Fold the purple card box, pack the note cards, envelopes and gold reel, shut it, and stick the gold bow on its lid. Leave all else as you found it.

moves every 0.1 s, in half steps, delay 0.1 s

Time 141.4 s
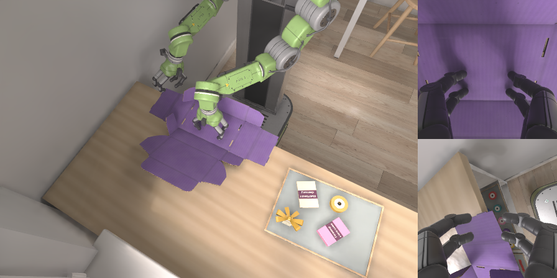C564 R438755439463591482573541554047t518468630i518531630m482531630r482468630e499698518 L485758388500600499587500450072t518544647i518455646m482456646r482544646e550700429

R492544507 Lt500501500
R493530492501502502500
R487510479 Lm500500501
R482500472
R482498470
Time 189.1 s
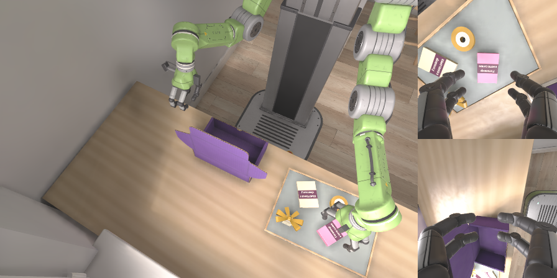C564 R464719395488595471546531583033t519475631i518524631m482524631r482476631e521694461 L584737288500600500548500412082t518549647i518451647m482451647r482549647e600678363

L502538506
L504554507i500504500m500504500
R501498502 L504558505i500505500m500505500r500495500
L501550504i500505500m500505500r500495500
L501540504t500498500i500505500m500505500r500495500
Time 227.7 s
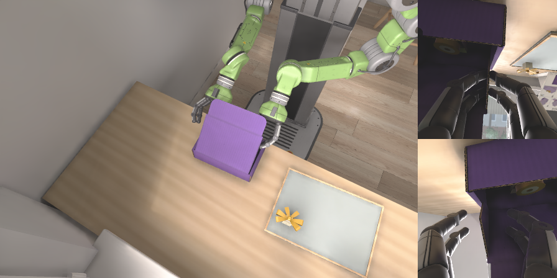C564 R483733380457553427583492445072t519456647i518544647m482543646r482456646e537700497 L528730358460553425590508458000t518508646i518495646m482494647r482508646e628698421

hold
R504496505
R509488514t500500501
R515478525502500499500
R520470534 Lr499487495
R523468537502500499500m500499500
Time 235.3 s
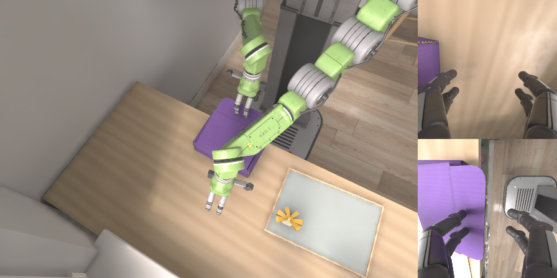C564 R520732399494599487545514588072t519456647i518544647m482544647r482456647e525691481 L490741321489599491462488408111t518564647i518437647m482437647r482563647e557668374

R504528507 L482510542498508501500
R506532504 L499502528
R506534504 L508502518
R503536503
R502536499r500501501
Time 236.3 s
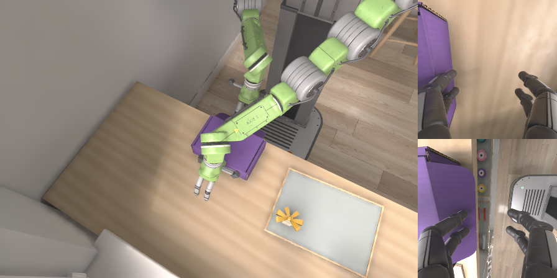C564 R519750399488597479544525586070t519458646i518544647m482544647r482457647e524696488 L485744331489599490455486412110t518564647i518437647m482437647r482563647e555670379

R497520491489498504500t499496501 Li500499499
Rt499495501
R504492505503500497500t499494501 Li500496498
R510466518510498492500t499493501 L503502501500500500500i500494498
R518452530514498491500 Li500493498
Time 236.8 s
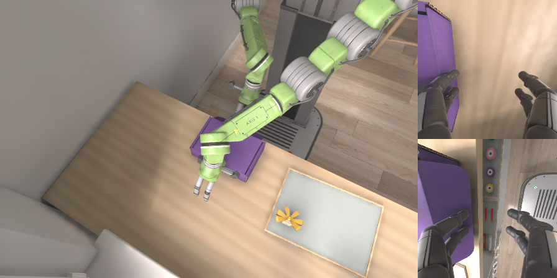C564 R519752398484594470544534583069t518459647i518544647m482544647r482457646e523696493 L484744331489599490455486412106t518564647i518441648m482437647r482563647e555670379

R525454544515500493500t500495500 L503500503t500499500i500493498
R528454552518500492500
R527450548521500489500t501502499 Li500496499
R520454534520500489500t501504499e506490481
R511470515515500493500e508496478 Li500498500
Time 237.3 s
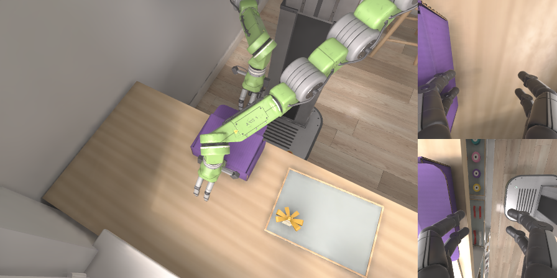C564 R524740409492598484545518587075t518453647i518544647m482544647r482456646e522691495 L484744331489599490455486412112t518563647i518435646m482437647r482563647e555670379

R506484504e505498484 Li500499500
R503492501504500499500e503498491 Li500500501
R503496501e503500495 Li500503501
Re501500497
hold
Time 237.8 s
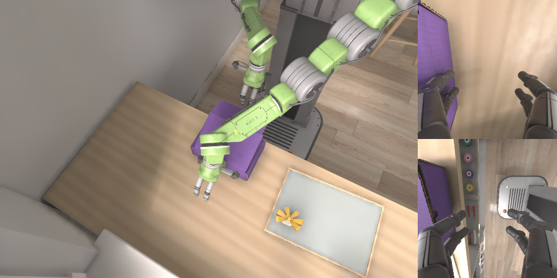C564 R526735411495599490546511588072t519456646i518544647m482544647r482456646e523691492 L484744331489599490455486412113t518563647i518434646m482437647r482563647e555670379

hold
Li500501500
L504498501
hold
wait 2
R493490492515504493500
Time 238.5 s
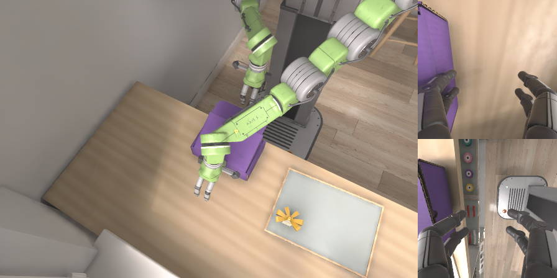C564 R526735411495599490546511588072t519456646i518544647m482544647r482456646e523691492 L485744331489599490455486412110t518563647i518437646m482437647r482563647e555670379

R484480482523508488500
R484486476 L502498499
R488502477500502500500
R489510479491502505500
R489512479488500508500
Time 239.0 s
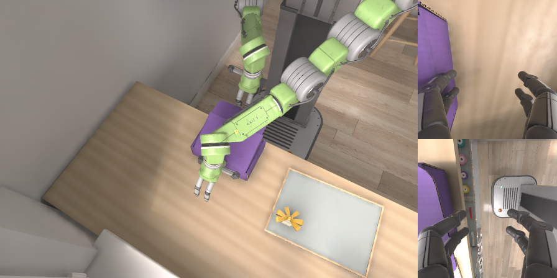C564 R522734407501600500549499587072t519456646i518544647m482544647r482457646e526690482 L485744330489599490455486412110t518563647i518437646m482437647r482563647e555670379

R489514479488500508500r500497500
R488516477487500506500r500494500 Li500496499
R487514473487500506500r500493500 Li500495499
R486514471489502506500r500491500 Li500493499m500497500
R484512470489502506500r500490500 Li500492498
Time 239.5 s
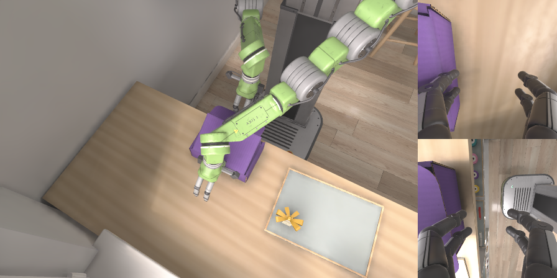C564 R519738401494599489549512586072t519456646i518544647m482544647r482462647e526694482 L484744330489599490455486412105t518563647i518442648m482439647r482563647e555670379

R482510466492500507500r500489500 L504502505i500492498
R480508466492500507500r500490499 L496492512500504500500i500492498m500498499
R483508468491500505500r500491499 L491482522500506500500m500498499
R487508475492502503500 L493470530500506500500i500492498
R492504484494502502500 L499462536500504500500i500492497
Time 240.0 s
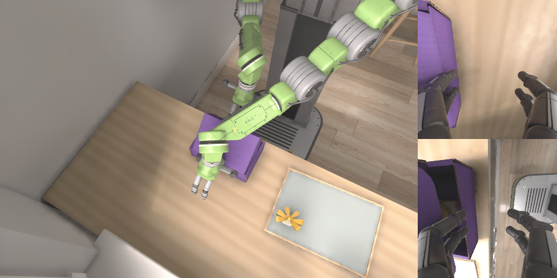C564 R514741392489598481548522585072t519456646i518544647m482544647r482454647e526697479 L483742332489599490453486413108t518563647i518439647m482437647r482563647e554670380

R497500492 L511458540
Rr500498500 L520460542
L524464540i500491498m500499500e523520524
Rr500499500 L525468538e520520523
L523470537
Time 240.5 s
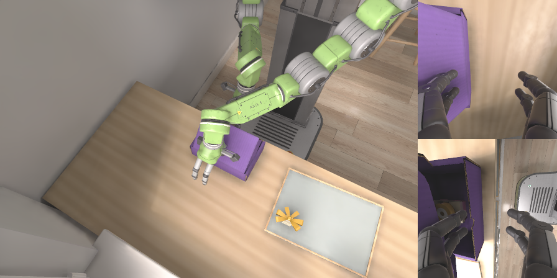C564 R513741389488597478548525584072t519456646i518544647m482544647r482454647e526697478 L485731342488599490451485414108t518563647i518439646m482437647r482563647e559674387

R500500500499500503500r500498499 L522474535i500490498
R501504502492500507500 L519488532
R503508501482500510500r500497499 L518502528
R503508501477500512500 L515508527
R503508501479500511500r500495500 L515514525m500500499
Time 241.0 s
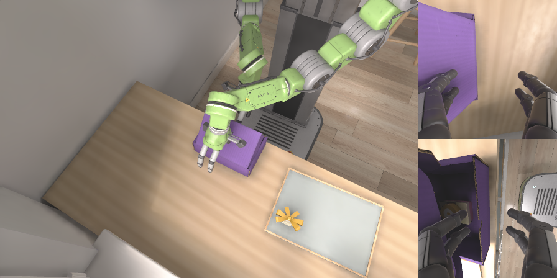C564 R512743389484595472547532582072t519456646i518544647m482544647r482458646e526698482 L490725350488599490451485414109t518563647i518438647m482437647r482563647e564677392

R502506499482500510500r500494500 L514518523m500501500
R502504499487500506500 L515522518
R503502503493500504500r500494500 L514522516500500500500i500490497
R504500507r500494500 L515520518
R509496514t500499501 L515526520m500499500
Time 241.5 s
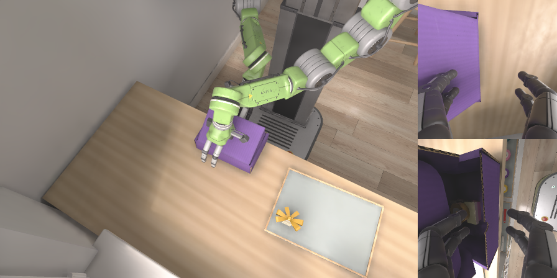C564 R512745389477588459544547577071t519457646i518544647m482544647r482457647e524697491 L492728355489599490451486414108t518563647i518438647m482437647r482563647e567680395

R513488521 L515534520
R522478535507500496500t500497500 L516544524i500486498
R527470544512500492500 L517552526i500484497m500495499
R525468538514500491500t500499500r500491499 L516552522i500482497m500493499
R520470527514500491500r500486499 L514546516i500479496m500492499
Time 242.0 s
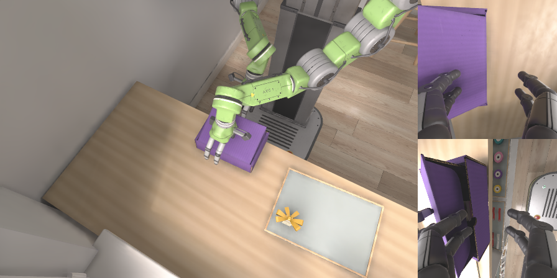C564 R517742398479591463545542579073t519455647i518544647m482544647r482463647e521695497 L495733359489599491450487414103t518563647i518444647m482441647r482563647e570683397

R518478528515500493500r500497500 L506524506m500498500
R515480527513500494500r500503500 L505510503i500496499m500501500
R510488518509500495500t500501500 Li500506502m500502500
Li500511503m500502500
R503500503r500502500 Li500512502m500502500
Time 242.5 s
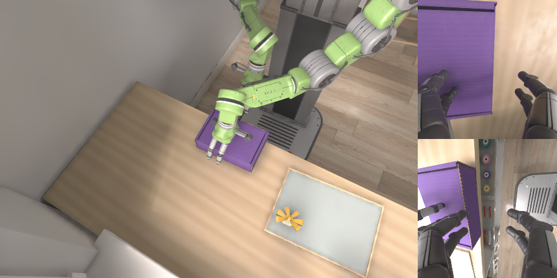C564 R521736404485595472547532582073t519455647i518544647m482544647r482454647e521692497 L496739361489599491451487414122t518563647i518425644m482435646r482563647e573686399

Li500513503
Li500512502
Re501506496 Li500512502
Re502514493 Li500511503
R502500499 L502500499i500510503
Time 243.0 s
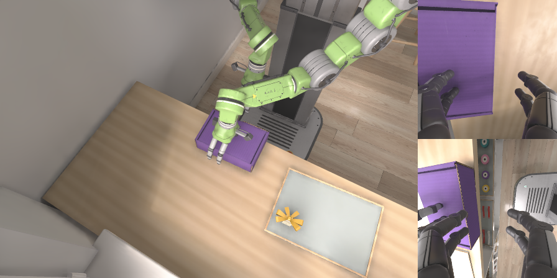C564 R521736405485595473547531583072t519456647i518544647m482544647r482456647e521693496 L497739361489599491451487414113t518563647i518434645m482437646r482563647e573686399

R500522500499500503500 L504470494499496503500i500510503
R499552503495498504500 L509434489499492503500
R497566503491496505500 L527434468502478499500i500499500
R496564501491496503500 L549464444504460499500i500494499
R492546490494498502500 L557488430504450499500
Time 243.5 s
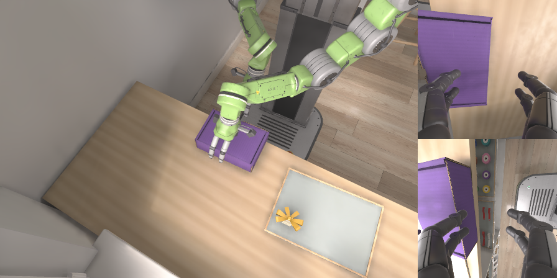C564 R520745405483594470545535582072t519456647i518544647m482544647r482456647e520695499 L499728358489599490458487410103t518563647i518443648m482437646r482563647e573683398

R488524477496498501500 L558498428506448500500i500496499
R488508470 L560502427506448500500
R489502474 L560504427506448498500
R488500477 L558502428504448499500
R486500477r500499500 L558500428504448499500
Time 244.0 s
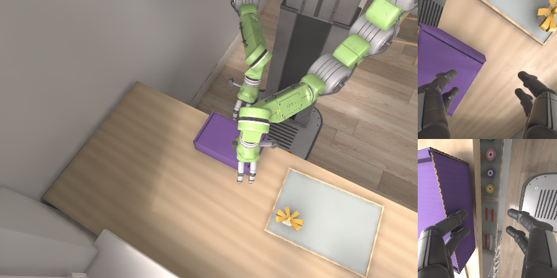C564 R518752400483593467544537582072t519456647i518544647m482544647r482457647e523697497 L513728340493599492501492400109t518563647i518437647m482437646r482563647e577681390

R488498477 L559500430504450499500
R489496479 L559502430504450499500
R489476504502500499500 L559502430504448499500
R487450536 L559502430504448499500
R472434543503500497500 L559502430504448499500
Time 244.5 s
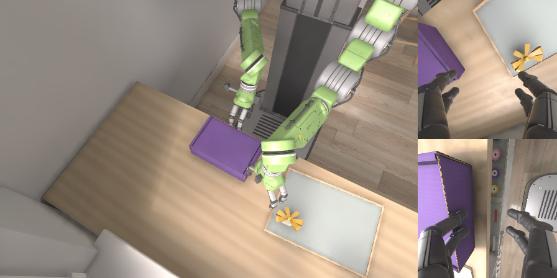C564 R513750395483593467544537582072t519456647i518544647m482544647r482456647e525698492 L531729318498600495553497415110t518563647i518437647m482437646r482563647e580677380

R454426532504500494500 L559500430504448501500
R442424523504500494500 L557500430504450501500
R437426519505500496500 L555502431504452499500
R429440507505500496500 L537502454502468499500
R415456492
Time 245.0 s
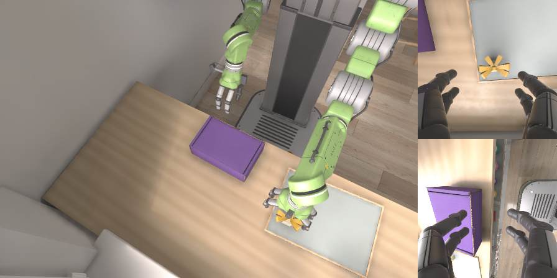C564 R501731403488594470545533583072t519456647i518544647m482544647r482456647e535694491 L546730298500600500586500450110t518563647i518437647m482437646r482563647e583669366

R406470485504500499500
R403476482504500499500 L499496504
R404480479
R404480477497500503500
R502500506501502502500
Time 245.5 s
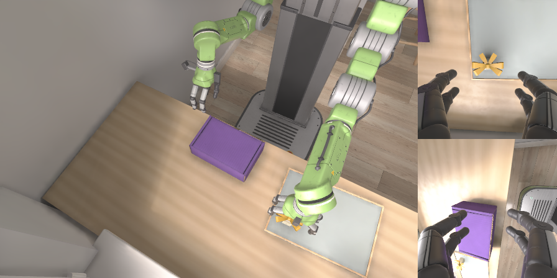C564 R481724399491596472544529585072t519456647i518544647m482544647r482456647e531694473 L548729296500600500589500454110t518563647i518437647m482437646r482563647e584669364

R502502506 L501500502
L500502500
hold
hold
R488496483
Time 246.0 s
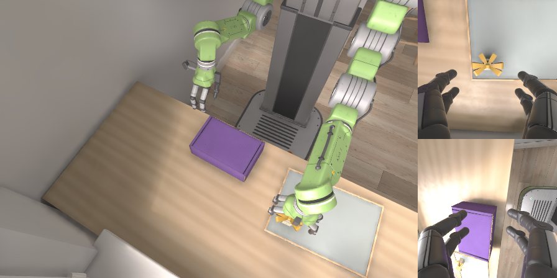C564 R481724400491596472544529585072t519456647i518544647m482544647r482456647e531694473 L548730296500600500589500454110t518563647i518437647m482437646r482563647e584669364

R477492463 L501498502
R473492456
R471490457
R471490457
R471490459
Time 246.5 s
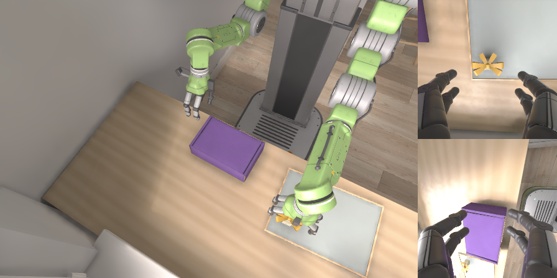C564 R475722390491596473544528585072t519456647i518544647m482544647r482456647e524694464 L548730296500600500589500454110t518563647i518437647m482437646r482563647e584669364

R468490460498500501500
R465490463
R460492469
R456492475
R451492480
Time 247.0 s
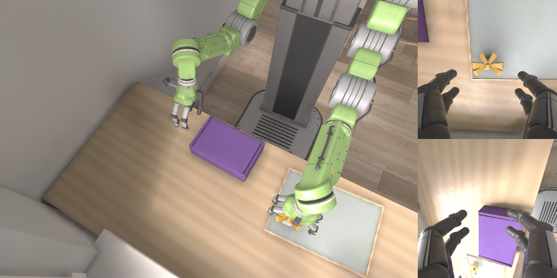C564 R466720380491596473544528585072t519456647i518544647m482544647r482456647e515692452 L548730296500600500589500454110t518563647i518437647m482437646r482563647e584669364

R449492486
R448490490
R454492490
R473496494
R491496499
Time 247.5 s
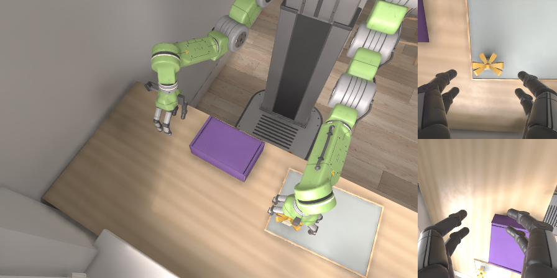C564 R452718375491596472545529585072t519456647i518544647m482544647r482456647e506689445 L548730296500600500589500454110t518563647i518437647m482437646r482563647e584669364

hold
hold
hold
R501500502
R501500502 L501504502t500497500i500502500m500504501r500499500
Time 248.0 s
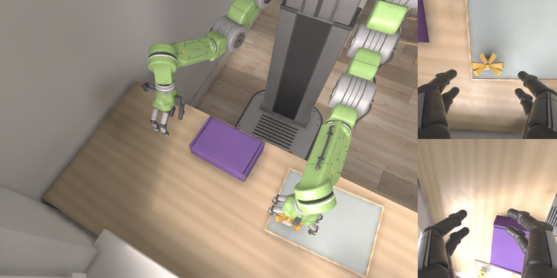C564 R451718375491596472544529585072t519456647i518544647m482544647r482456647e505689444 L548730296500600500589500454110t518563647i518437647m482437646r482563647e584669364

L503528501500498500500t500495500i500505500m500506501r500496500
L503552501500496500500t500495500m500505500
L503560501i500505500m500504500r500496500
L503554501498498501500i500505500m500504500r500496500
L503546503t500499500i500505500m500504500
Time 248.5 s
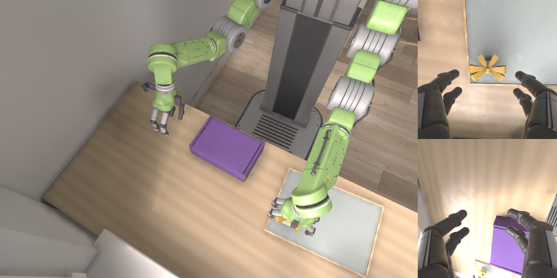C564 R451718375491596472544529585072t519456647i518544647m482544647r482456647e505689444 L548739296500600501589500455099t518557647i518442647m482443647r482559647e584672364

L501536504t500498500i500505500m500504500r500496500
L501522502t500497500i500505500m500504500r500496500
L501512502t500497500i500505500m500504500r500496500
L501506502t500496500i500505500m500504500r500496500
L501502502i500501500m500504500r500496500
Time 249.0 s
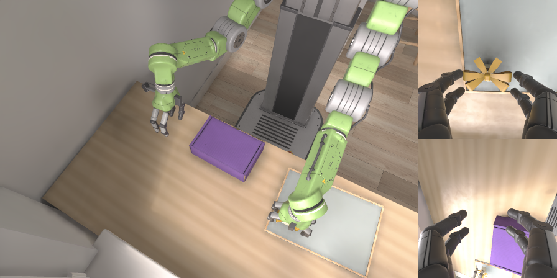C564 R451718375491596472544529585072t519456647i518544647m482544647r482456647e505689444 L548748296500600500590500456089t518554647i518449647m482449647r482554647e584674364

Lt500496500i500499500m500504500r500496500
Lt500496500m500505500r500496500
Lt500501500m500505500r500496500
Lm500505500r500496500
Li500501500m500505500r500496500
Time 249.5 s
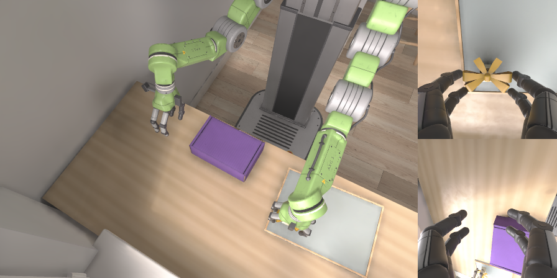C564 R451718375491596472544529585072t519456647i518544647m482544647r482456647e505689444 L548749296500600500590500456087t518551647i518448646m482455647r482548647e584675364

Lm500505500r500496500
Lm500500499r500496500
Lm500499500r500495500
Lr500495500
Lt500493500i500506501m500506500
Lt500486500i500516500m500516498r500486498
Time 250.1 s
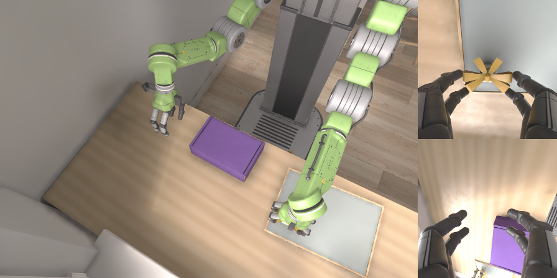C564 R451718375491596472544529585072t519456647i518544647m482544647r482456647e505689444 L548749296500600500590500456088t518553647i518449646m482457647r482542647e584675364

Lt500481499i500526498m500525496r500477496
Lt500480498i500528497m500526495r500475495
Lm500524495
L503492501
L503480501r500477496
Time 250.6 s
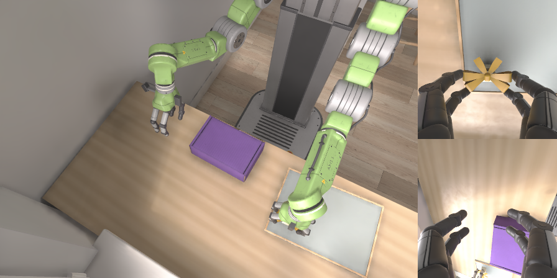C564 R451718375491596472544529585072t519456647i518544647m482544647r482456647e505689444 L548748296500600500590500456082t519549646i518451647m482460646r482540646e584675364

L501464502
L501450502
L501436502
L503434503
L501458502
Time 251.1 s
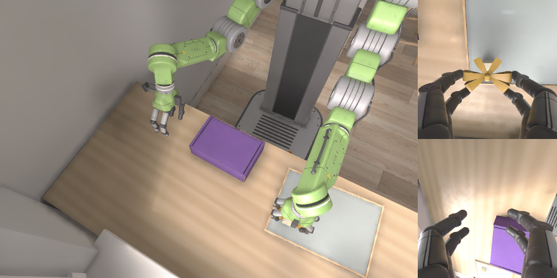C564 R451718375491596472544529585072t519456647i518544647m482544647r482456647e505689444 L548736296500600499590500456082t519549646i518451647m482460646r482540646e584672365

L501486502
hold
hold
L476490535500502500500
L449484570500504500500
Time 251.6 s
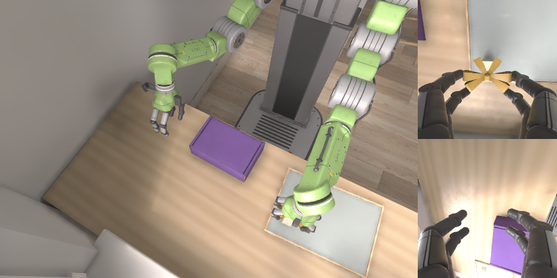C564 R451718374491596472544529585072t519456647i518544647m482544647r482456647e505689444 L548732297500600500590500456082t519549646i518451647m482460646r482540646e584670365

L437488584500504500500
L432492588
L432496588502504499500
L432498588
L434498587503504501500e479506539
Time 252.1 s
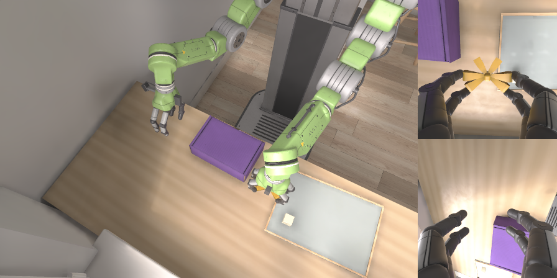C564 R451718375491596472544529585072t519456647i518544647m482544647r482456647e505689444 L530730319500600499588499453082t519549646i518451647m482460646r482540646e580672378

L434498587e478508535
L434496585500504500500
L434496587500504500500
L436498587503504501500
L436498585503504501500
